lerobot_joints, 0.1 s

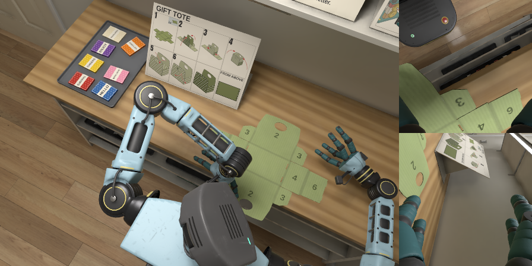R joints 31 59 -33 83 153 -56 -91, 565 -240 943, 42 91 -3, 1 3 100, 112, tips 19 -66 131, 19 66 131, -19 66 131, -19 -66 131. L joints 107 17 -109 121 -78 84 164, 305 58 848, -4 25 -97, 42 88 21, 112, tips 19 93 114, 19 -94 113, -19 -94 113, -19 94 113. Torso joints 604. Base. Camera -18 -29 1929, 38 18 -91, 45 -89 1
{"right_j1.pos": 30.9, "right_j2.pos": 59.2, "right_j3.pos": -33.0, "right_j4.pos": 82.6, "right_j5.pos": 152.9, "right_j6.pos": -55.8, "right_j7.pos": -91.1, "right_grip.pos": 100, "right_thumb_x.pos": 18.6, "right_thumb_y.pos": -65.9, "right_thumb_z.pos": 130.9, "right_index_x.pos": 18.6, "right_index_y.pos": 66.2, "right_index_z.pos": 130.7, "right_middle_x.pos": -18.6, "right_middle_y.pos": 66.2, "right_middle_z.pos": 130.7, "right_ring_x.pos": -18.6, "right_ring_y.pos": -65.8, "right_ring_z.pos": 131.0, "left_j1.pos": 107.4, "left_j2.pos": 17.3, "left_j3.pos": -109.5, "left_j4.pos": 120.7, "left_j5.pos": -78.1, "left_j6.pos": 83.6, "left_j7.pos": 163.5, "left_grip.pos": 100, "left_thumb_x.pos": 18.6, "left_thumb_y.pos": 93.2, "left_thumb_z.pos": 113.8, "left_index_x.pos": 18.6, "left_index_y.pos": -94.4, "left_index_z.pos": 112.8, "left_middle_x.pos": -18.6, "left_middle_y.pos": -94.4, "left_middle_z.pos": 112.8, "left_ring_x.pos": -18.6, "left_ring_y.pos": 94.4, "left_ring_z.pos": 112.8, "t1.pos": 603.6, "forward.pos": 0.0, "left.pos": 0.0, "turn_left.pos": 0.0}

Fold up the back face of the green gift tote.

{"right_j1.pos": 38.2, "right_j2.pos": 45.4, "right_j3.pos": -34.6, "right_j4.pos": 67.4, "right_j5.pos": 143.2, "right_j6.pos": -62.7, "right_j7.pos": -91.4, "right_grip.pos": 100, "right_thumb_x.pos": 18.6, "right_thumb_y.pos": -66.1, "right_thumb_z.pos": 131.6, "right_index_x.pos": 18.6, "right_index_y.pos": 65.6, "right_index_z.pos": 131.4, "right_middle_x.pos": -18.6, "right_middle_y.pos": 65.6, "right_middle_z.pos": 131.4, "right_ring_x.pos": -18.6, "right_ring_y.pos": -66.5, "right_ring_z.pos": 131.5, "left_j1.pos": 105.2, "left_j2.pos": 16.3, "left_j3.pos": -112.0, "left_j4.pos": 120.1, "left_j5.pos": -81.2, "left_j6.pos": 81.5, "left_j7.pos": 164.3, "left_grip.pos": 100, "left_thumb_x.pos": 18.6, "left_thumb_y.pos": 93.5, "left_thumb_z.pos": 113.3, "left_index_x.pos": 18.6, "left_index_y.pos": -94.0, "left_index_z.pos": 113.3, "left_middle_x.pos": -18.6, "left_middle_y.pos": -94.0, "left_middle_z.pos": 113.3, "left_ring_x.pos": -18.6, "left_ring_y.pos": 94.0, "left_ring_z.pos": 113.2, "t1.pos": 602.9, "forward.pos": 0.2, "left.pos": -0.2, "turn_left.pos": 0.0}
